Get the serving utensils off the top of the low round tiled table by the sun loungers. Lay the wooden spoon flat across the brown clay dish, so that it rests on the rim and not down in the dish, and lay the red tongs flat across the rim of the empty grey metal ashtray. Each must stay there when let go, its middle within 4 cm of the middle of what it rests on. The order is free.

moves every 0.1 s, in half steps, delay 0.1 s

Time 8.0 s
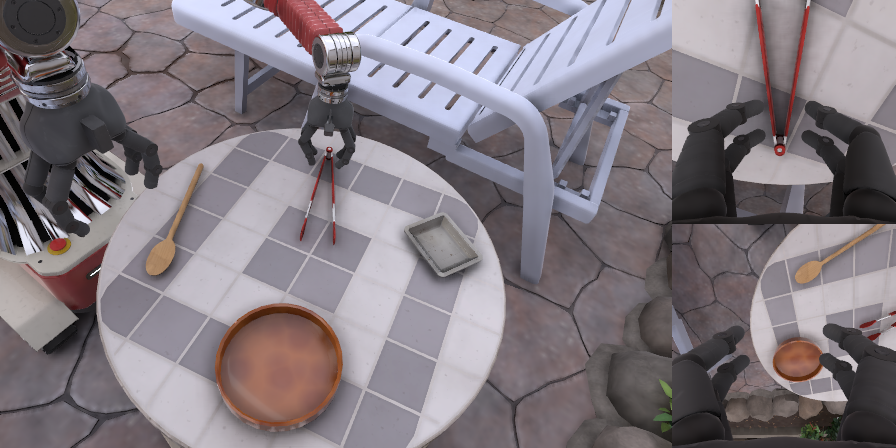C551 R436607344500600501559500581082t518451647i518549646m482549646r482451646e376573295 L507671436499600491400500508042t518529647i518471647m482471647r482529647e466613512

hold
hold
L502508500
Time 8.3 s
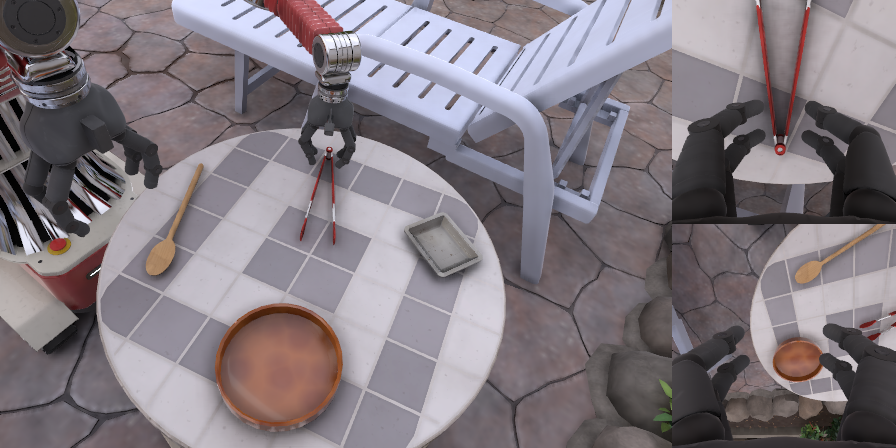C551 R436607344500600501559500581082t518451647i518549646m482549646r482451646e376573295 L507670436499600491400500508042t518529647i518471647m482471647r482529647e466613512

L504518499502502500500
L504528499
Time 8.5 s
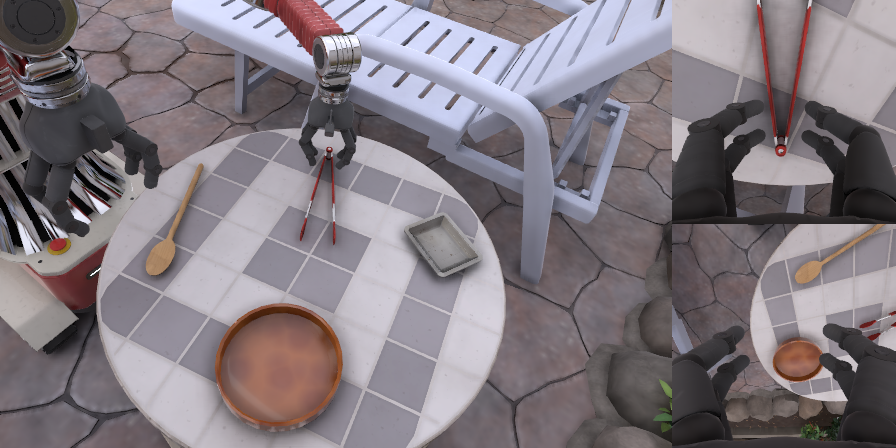C551 R436607344500600501559500581082t518451647i518549646m482549646r482451646e376573295 L507672436499600491400500508042t518529647i518471647m482471647r482529647e466613512

L502528500
L500522502
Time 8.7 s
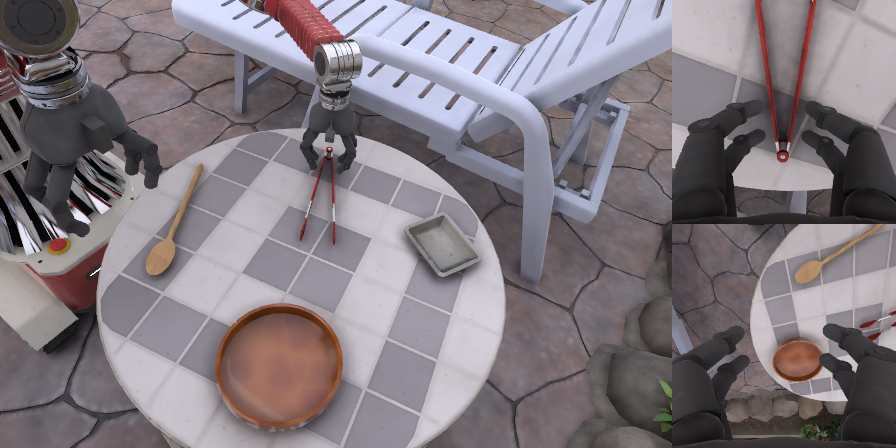C551 R436607344500600501559500581082t518451647i518549646m482549646r482451646e376573295 L508675436499600492400500509042t518529647i518471647m482471647r482529647e466614511

L498512502
hold
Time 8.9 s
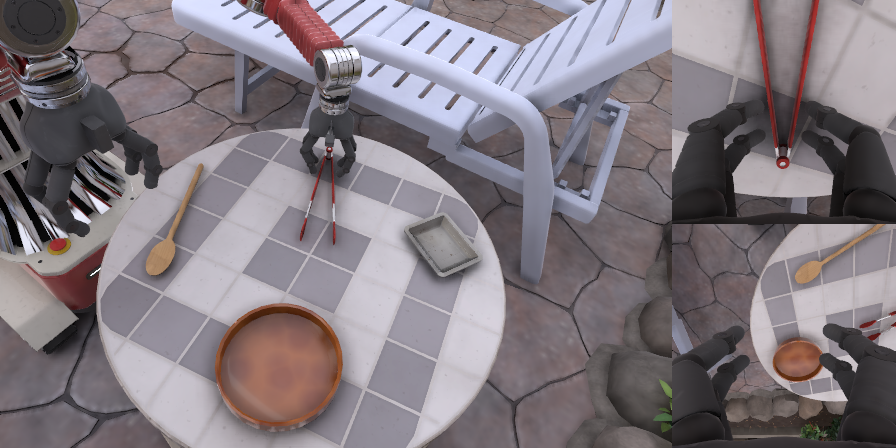C551 R436607344500600501559500581082t518451647i518549646m482549646r482451646e376573295 L508677436499600492400500509042t518529647i518471647m482471647r482529647e466616511

hold
L500498500
Lt500495500i500504500m500504500r500496500
Lt500494500i500505500m500505500r500495500
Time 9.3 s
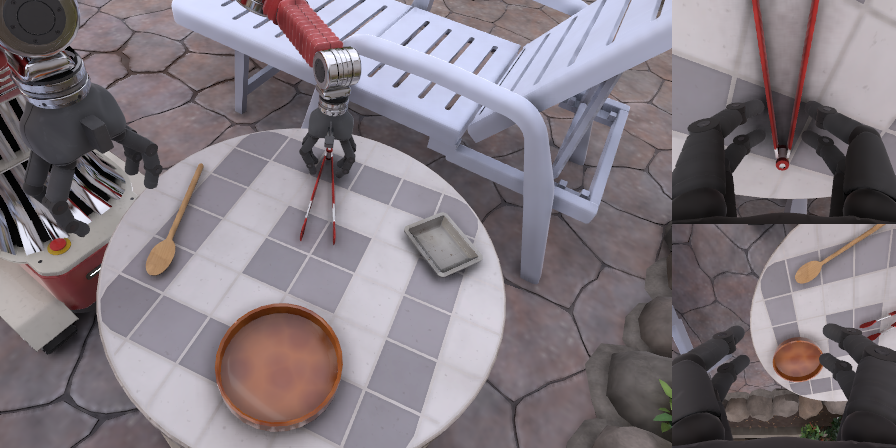C551 R436607344500600501559500581082t518451647i518549646m482549646r482451646e376573295 L508678436499600492400500509042t518529647i518471647m482471647r482529647e466616511

Lt500494500i500506500m500506500r500494500
Lt500493500i500506500m500506500r500494500
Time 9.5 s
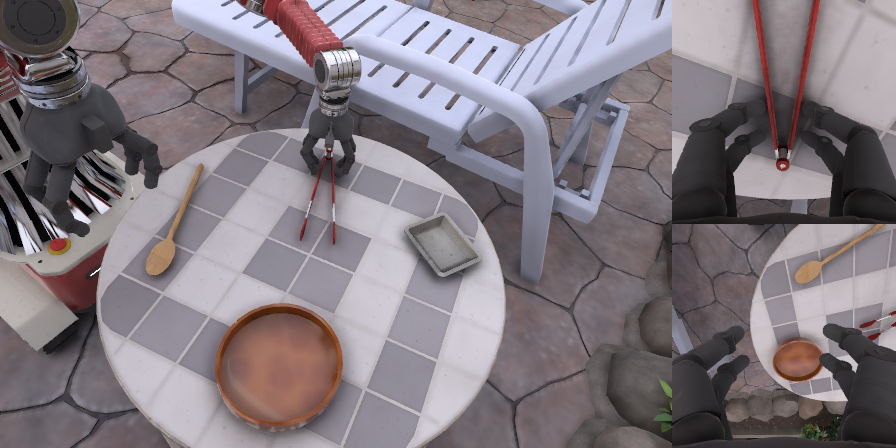C551 R436607344500600501559500581082t518451647i518549646m482549646r482451646e376573295 L508678436499600492400500509036t518525647i518474647m482474647r482526647e466616511

Lt500494500i500506500m500506500r500495500
Lt500498500i500501500m500506500r500495500
